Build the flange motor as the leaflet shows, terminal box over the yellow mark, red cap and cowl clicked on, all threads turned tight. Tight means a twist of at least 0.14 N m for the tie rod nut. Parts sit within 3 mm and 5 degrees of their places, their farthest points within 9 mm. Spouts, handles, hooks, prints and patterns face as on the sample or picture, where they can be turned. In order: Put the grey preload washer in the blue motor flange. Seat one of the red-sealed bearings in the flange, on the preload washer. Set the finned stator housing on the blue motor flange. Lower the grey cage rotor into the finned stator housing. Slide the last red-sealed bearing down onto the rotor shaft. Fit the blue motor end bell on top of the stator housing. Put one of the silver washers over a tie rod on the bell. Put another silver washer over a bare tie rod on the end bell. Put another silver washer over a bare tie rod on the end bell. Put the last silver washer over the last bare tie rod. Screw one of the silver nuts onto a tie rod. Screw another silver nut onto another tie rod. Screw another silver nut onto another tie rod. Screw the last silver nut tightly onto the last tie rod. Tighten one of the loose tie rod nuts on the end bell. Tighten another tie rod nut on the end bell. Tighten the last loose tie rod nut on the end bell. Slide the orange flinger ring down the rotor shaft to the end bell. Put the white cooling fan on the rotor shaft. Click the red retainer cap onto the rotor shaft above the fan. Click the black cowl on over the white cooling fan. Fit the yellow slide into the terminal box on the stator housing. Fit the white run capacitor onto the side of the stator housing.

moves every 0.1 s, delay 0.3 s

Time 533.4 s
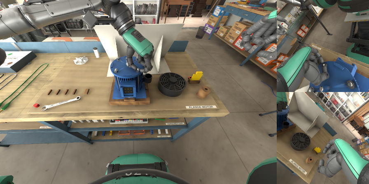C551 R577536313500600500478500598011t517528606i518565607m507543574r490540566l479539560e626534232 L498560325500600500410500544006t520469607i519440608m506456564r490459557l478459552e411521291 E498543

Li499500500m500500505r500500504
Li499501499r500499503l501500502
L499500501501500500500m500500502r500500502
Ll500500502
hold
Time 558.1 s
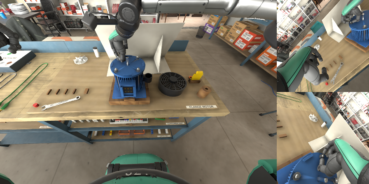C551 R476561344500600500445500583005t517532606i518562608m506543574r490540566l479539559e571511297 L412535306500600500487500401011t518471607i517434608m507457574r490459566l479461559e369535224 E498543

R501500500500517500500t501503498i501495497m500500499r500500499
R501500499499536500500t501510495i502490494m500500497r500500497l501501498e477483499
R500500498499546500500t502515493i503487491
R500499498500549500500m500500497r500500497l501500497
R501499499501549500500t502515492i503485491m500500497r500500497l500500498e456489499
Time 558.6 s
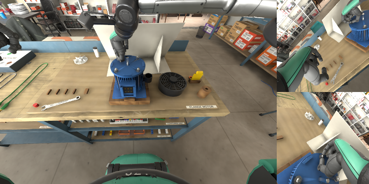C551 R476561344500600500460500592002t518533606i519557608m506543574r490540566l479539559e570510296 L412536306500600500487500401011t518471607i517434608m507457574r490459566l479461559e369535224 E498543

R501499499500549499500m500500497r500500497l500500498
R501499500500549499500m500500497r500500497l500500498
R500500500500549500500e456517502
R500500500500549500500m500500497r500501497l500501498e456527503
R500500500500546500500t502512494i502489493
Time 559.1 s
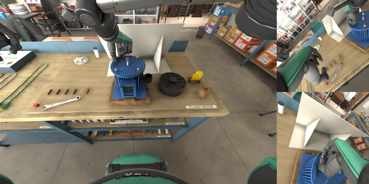C551 R477561344500600499544501590001t517534606i519557608m506544569r490540561l479540555e550504297 L412536306500600500487500401011t518471607i517434608m507457574r490459566l479461559e369535225 E498543

R501500500500531499500t500504498i500496498m500500501r500500501l501500500
R501500501500515499500t500499500i499501500l500499501
R501500501500504500500t500498500e496499497
R501500500500495500500i499502500e504494499
R501500501500476500500t500497500i499503500
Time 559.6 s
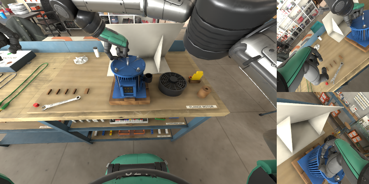C551 R477560343500600500592500540001t517534607i521557609m506543567r491540559l479540553e531513296 L412536306500600500487500401011t518471607i517434608m507457574r490459566l479461559e369535224 E498543

R501501501500459500500t501494500i499507500m500500501r500500501l500500501
R501499501500450501500t501492501i499508500m500500504r500500502l501499502
R501499500500452500500t500496500i499506499m500500505l501499503
R500499500501469500500t500501499i499503499m500500504r500500502
Rt500503499m500500503r500500502l500500502
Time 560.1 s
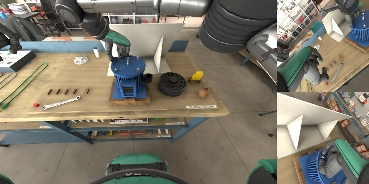C551 R477561343500600500570500572010t517528607i519563609m506543568r491540560l478540554e538510297 L412536306500600500487500401011t518471607i517434608m507457574r490459566l479461559e369535224 E498543

Rr500500502l500500502
Rr500500502
Rt500501500i500499500r499500503l500500502
R501500500499502500500t500503499i500497499r499500501l500501501
R501500500499501500500t500501500i500499500r500500501
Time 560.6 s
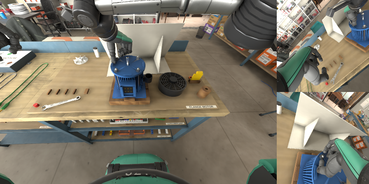C551 R476561344500600500539500592013t517527606i517567608m506543574r491540564l479539558e550509298 L412536306500600500487500401011t518471607i517434608m507457574r490459566l479461559e369535224 E498543

R500499500500488500500t500504499i500496499m500500499r500500499l500500499
R499499501501473500500t500499501i500500501m500500501r500500501l501500500
R500500501500465500500m500500501
R501500500500466500500t500500501i500498501l500500501e530504499
R500499500500476501500t500504500i501495500
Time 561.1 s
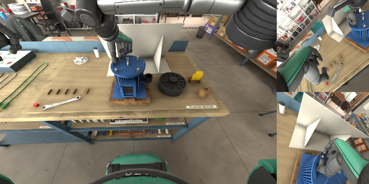C551 R476561344500600500529500596008t517530606i518564607m506543574r490540565l479539559e552509299 L412536306500600500487500401011t518471607i517434608m507457574r490459566l479461559e369535224 E498543

R500499500500489501500t500505500i501495500
R499500500500498500500t500504500i501495500
R500500500500502500500i500495500
R500500500500501500500t500497500i500497500
Rt501509494i502489493m500500498r500500498l501500499
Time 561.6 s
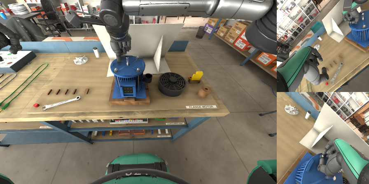C551 R476561344500600500488500599004t517533607i518560608m506543575r490540566l478539560e563511299 L412536306500600500487500401011t518471607i517434608m507457574r490459566l479461559e369535224 E498543

R501500499500510500500t503522486i505480484m500500497r500500497l501500497
R501500498500523500500t505529480i507474477m500500497r500500497
R500499499500530500500t504528480m500500497r500500497l501500497
R500500499500530500500t503524485i506477483e473496500
R500500500500521500500t501508495i502491495m500500501r500500501l500500501
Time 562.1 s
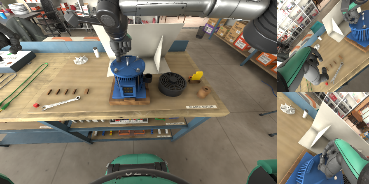C551 R476561344500600500499500600001t518534606i518557608m506543572r490540564l479539558e562511298 L412536306500600500487500401011t518471607i517434608m507457574r490459566l479461559e369535224 E498543

R500500500500510500500t500499499i500500499
R501500500500502500500t500498500i500501499
R500500500500498500500t500497501i499502500
R500500500500501500500t500496501i500502500
R500500500500506500500t500494501i499507500
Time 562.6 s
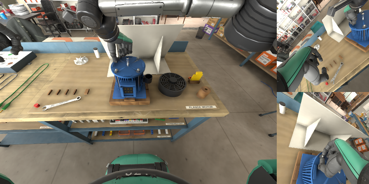C551 R476561344500600500534500594002t518534606i518558608m507543572r490540564l479539557e552510299 L412536307500600500487500401011t518471607i517434608m507457574r490459566l479461559e369535224 E498543

R500499500500506500500t499495500i499507500m500500501r500500501l500500501
Rt499498499m500500502r500500502
Rl500500501
Rl500500501
Ri500499499
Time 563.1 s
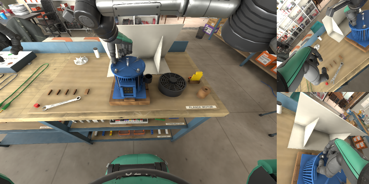C551 R477561344500600500539500592013t517527607i517566608m507543573r490540565l479539558e550510299 L412536307500600500487500401011t518471607i517434608m507457574r490459566l479461559e369535224 E498543

R500500500500502500500t500501500
R501500500500500500500i500499500
R500500500500483500500
R500500500500463500500e534500499
R501500500500453500500
R501499501501450500500
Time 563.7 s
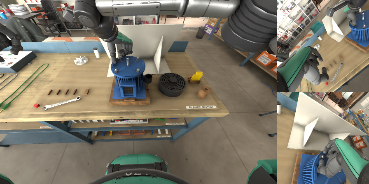C551 R477561344500600500537500593012t517528606i517566608m507543574r490540566l478539559e550510299 L412536307500600500487500401011t518471607i517434608m507457574r490459566l479461559e369535224 E498543

R499499501501450501500e537515498
R499500500500453501500t500502500i500497500
R499499500500468501500t501505500i501495500
R500499500500485501500i501495500
R500500500500497500500t500503500i501495500
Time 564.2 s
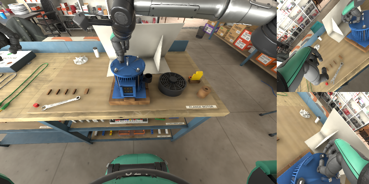C551 R476561344500600500456500590011t517528606i517565608m507543574r490540566l478539559e568513298 L412536306500600500487500401011t518471607i517434608m507457574r490459566l479461559e369535224 E498543

R500500500500502500500t500502500i501495500
R500500500500501500500t500502500i500500499
R500500499500501500500t500502500
R501500499500517500500t500499500i500498499
R501500499500536500500t500504497i501492497m500500499r500501499l501500499e483483500
